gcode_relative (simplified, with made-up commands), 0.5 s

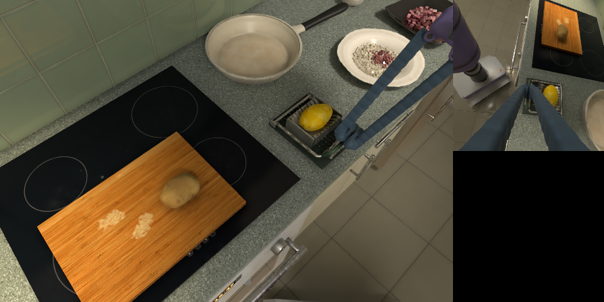R 166 -488 73, 39 15 -91, 70 -69 18, 0. Camera 416 -37 701, 5 -53 -85, -100 -6 -2

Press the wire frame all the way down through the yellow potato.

G91 G1 X-14.4 Y-5.8 Z66.7 A-0.1 B-0.2 C-0.1 S71.7
